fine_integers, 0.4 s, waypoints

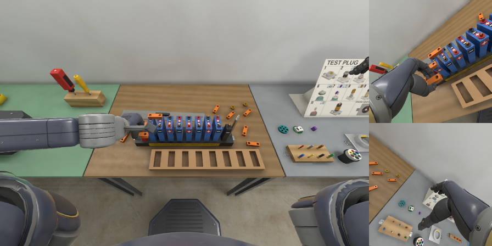R 451 -567 354, 0 -1 -100, 100 1 0, 96, tips 15 -12 123, 21 106 124, 4 106 125, -13 107 122, -28 104 102. L 377 170 172, 0 0 -100, -100 -3 0, 13, tips 15 -33 124, 24 -61 125, 6 -61 125, -10 -42 56, -22 -42 51. Base. Head 0 54. Camera 106 -1 627, 58 0 -81, 0 -100 0
45055,-56742,35402,22084,22258,-84,9600,1498,-1203,12307,2110,10565,12424,397,10634,12532,-1252,10669,12162,-2813,10436,10222,37744,16979,17163,22533,-21824,12,1336,1519,-3291,12382,2390,-6122,12508,600,-6134,12505,-1041,-4200,5607,-2195,-4178,5083,0,0,0,-14,9489

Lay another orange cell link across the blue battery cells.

45037,-56780,35396,22037,22269,-66,9600,1492,-1200,12307,2112,10562,12425,393,10631,12533,-1256,10666,12164,-2816,10434,10224,42553,9620,19831,22712,-21710,-4,0,1619,-4426,12038,2224,-5472,12305,563,-5584,12272,-1015,-4186,5627,-2157,-4177,5075,-25,-39,-3,55,9477
